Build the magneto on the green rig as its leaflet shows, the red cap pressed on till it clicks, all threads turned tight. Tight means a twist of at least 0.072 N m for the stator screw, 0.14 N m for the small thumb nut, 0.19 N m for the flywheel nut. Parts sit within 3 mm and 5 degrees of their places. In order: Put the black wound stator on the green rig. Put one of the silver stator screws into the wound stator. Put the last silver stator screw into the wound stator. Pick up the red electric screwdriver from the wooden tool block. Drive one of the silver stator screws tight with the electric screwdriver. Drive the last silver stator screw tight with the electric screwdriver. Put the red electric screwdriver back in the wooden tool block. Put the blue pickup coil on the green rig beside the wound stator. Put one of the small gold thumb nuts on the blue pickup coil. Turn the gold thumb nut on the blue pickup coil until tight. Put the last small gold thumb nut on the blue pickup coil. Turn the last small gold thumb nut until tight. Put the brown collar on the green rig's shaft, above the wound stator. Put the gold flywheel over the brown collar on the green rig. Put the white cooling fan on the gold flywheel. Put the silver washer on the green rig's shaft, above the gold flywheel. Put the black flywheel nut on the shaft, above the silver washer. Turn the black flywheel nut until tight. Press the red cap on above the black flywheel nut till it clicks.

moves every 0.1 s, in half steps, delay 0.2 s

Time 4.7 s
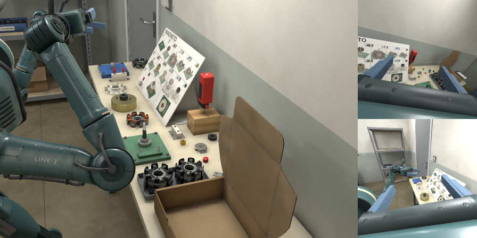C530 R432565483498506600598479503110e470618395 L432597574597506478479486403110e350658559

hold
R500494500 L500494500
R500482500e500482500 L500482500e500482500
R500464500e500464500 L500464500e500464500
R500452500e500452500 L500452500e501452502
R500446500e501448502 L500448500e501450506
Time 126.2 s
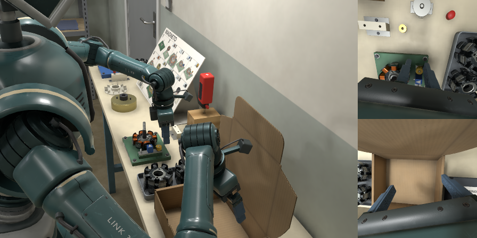C530 R530651407531593521556500417110e503620324 L496670505508600503522501403030e428610544

L527510527505440491500
L527508527508440492500
L525506526508440494500
L523504523507442495500
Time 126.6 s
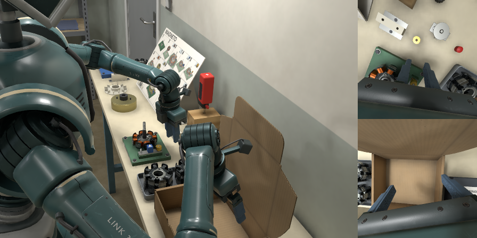C530 R530651407531593521556500417110e503620324 L502672511511599510563500422030e431613542

L520504522507444495500
L518504521507452497500
L514502516505460498500
L510500513505470498500
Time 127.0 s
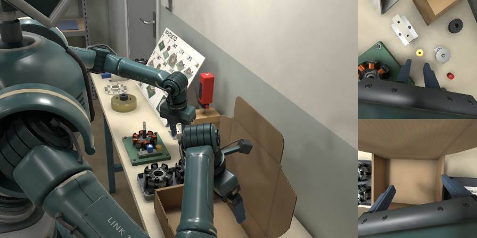C530 R530651407531593521556500417110e503620324 L507674516509598519590500457030e435615540

L508502509504478498500
L504500505502488499500
L503500501
hold
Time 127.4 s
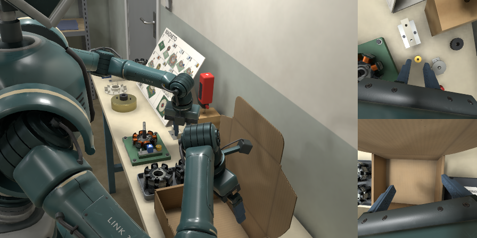C530 R530651407531593521556500417110e503620324 L509674519505597524598500479030e439617538

hold
L500524504
L501546508
L501548508
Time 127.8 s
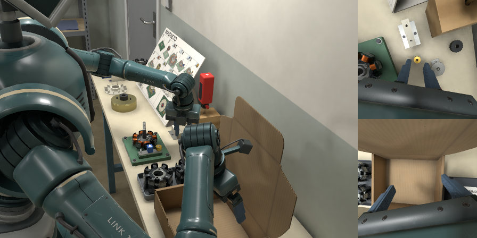C530 R530651407531593521556500417110e503620324 L510674520505597524598500481030e439617537

L501536506
L500522504
hold
L500500500498500501500
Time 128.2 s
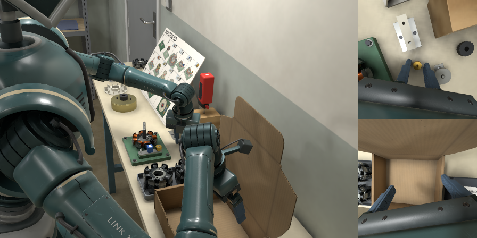C530 R530651407531593521556500417110e503620324 L510684521505597524598500481030e439620536

L500500500498500501479
hold
hold
hold
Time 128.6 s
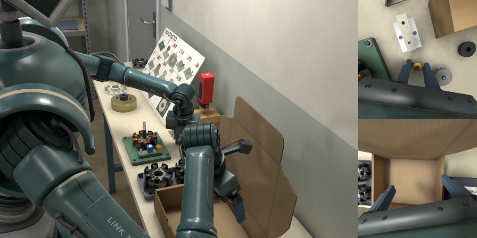C530 R530651407531593521556500417110e503620324 L510684521504597523598500481025e439620536

hold
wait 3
L499480498500502500500
L493460494500506500500
L477448482500516500500e483474521
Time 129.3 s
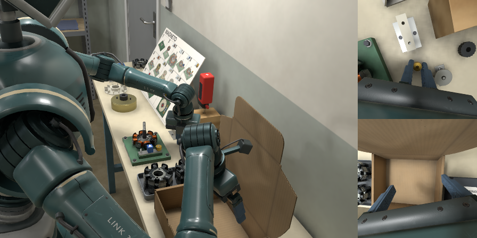C530 R530651407531593521556500417110e503620324 L510684521504597523598500481019e439620536

L457448466500524500500e472472525
L433446451500528500500
L420446441500532500500
L408452435501534502500
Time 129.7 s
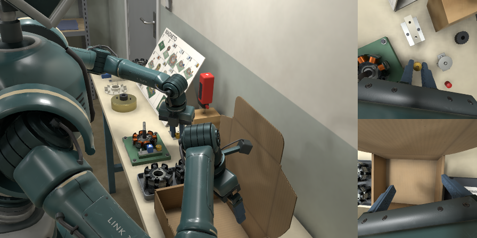C530 R530651407531593521556500417110e503621324 L503673516508597523595500468019e435616540

L408466435501534502500
L417490440498532501500
L430514450498528501500
L452530466498522501500
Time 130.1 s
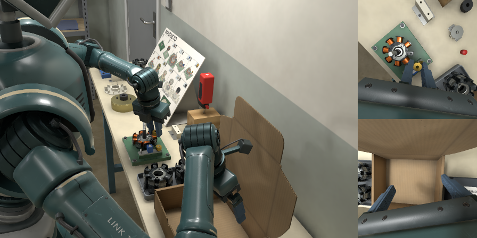C530 R530651407531593521556500417110e503621324 L485664503514597521584500445019e425612544

L472534482500514500500
L488522492
L497508497
hold
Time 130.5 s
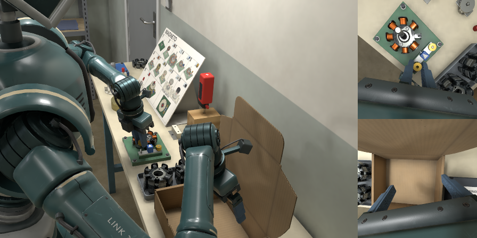C530 R530651407531593521556500417110e503621324 L475670496516597519575500434019e420613545

hold
hold
L503500501499500503500
L503502501
L503506501498500501500
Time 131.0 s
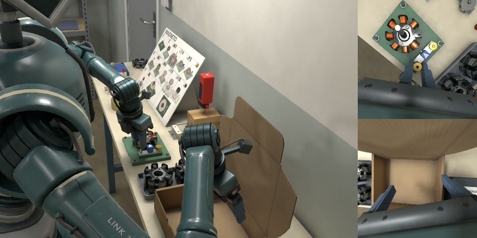C530 R530651407531593521556500417110e503621324 L475670496516597519575500434019e420614545

L500508500
L500510500
L500510500
L500512500
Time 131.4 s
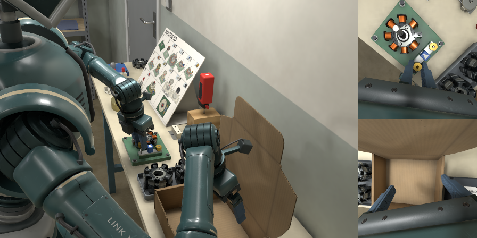C530 R530651407531593521556500417110e503621324 L476672496516597518575500434019e420614545

L500512500
L500512500
L500512500
L500508500
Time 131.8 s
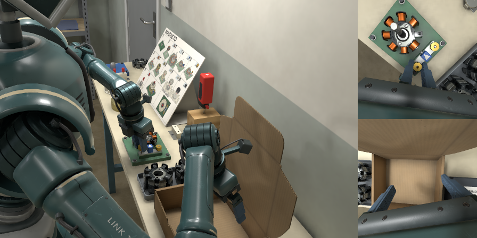C530 R530651407531593521556500417110e503621324 L476674496515597518575500434019e419615544

L500506500
L502506499
L502506499
hold
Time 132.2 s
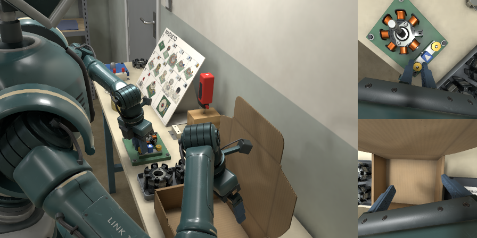C530 R530651407531593521556500417110e503621324 L475676496515597518575500434019e419616544

L500500500
hold
hold
hold
hold
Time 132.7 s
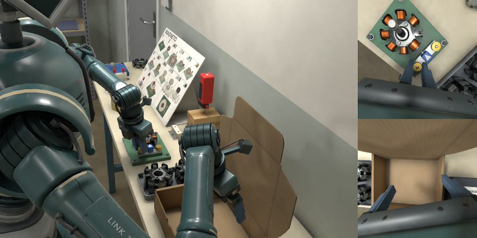C530 R530651407531593521556500417110e503621324 L475676496515597518575500434019e419616544

hold
L502500499500500500510
L503500501500500500505
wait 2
L500500500498506501500
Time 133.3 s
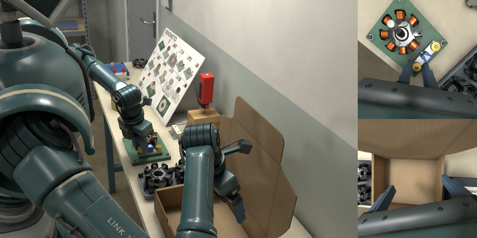C530 R530651407531593521556500417110e503621324 L476676496515597518575500434024e419616544

L499502498493518505500
L499502498491530510500
L500502500490536513500
L499502498489538514500
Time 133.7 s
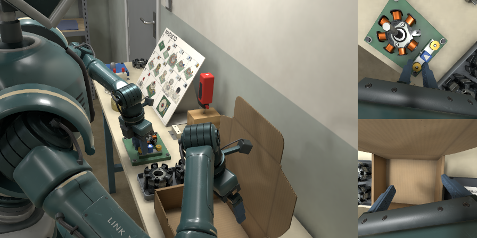C530 R530651407531593521556500417110e503621324 L476676496514598514569500428024e418615544

L499502498489540514500
L497502499491538515500
L497502499493534514500
L499500498495524509500
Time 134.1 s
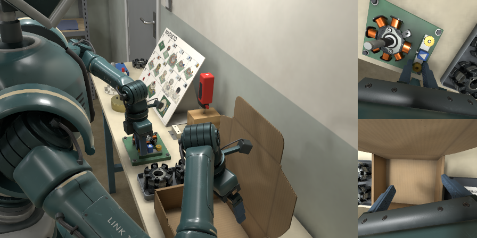C530 R530651407531593521556500417110e503621324 L476677496506600503546500411024e418612545

L500500500497512503500
hold
hold
hold
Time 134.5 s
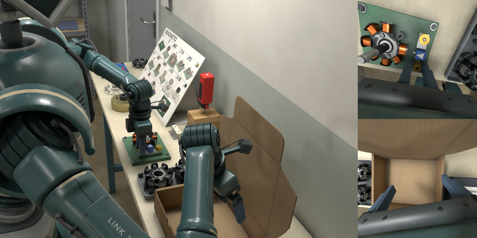C530 R530651407531593521556500417110e503621324 L475677496501600500532499405024e419612545

L496500500502548499491
L490500502502598499500
L493500503502618499500
L495500504503602501500
L495500502501520502500e502490504
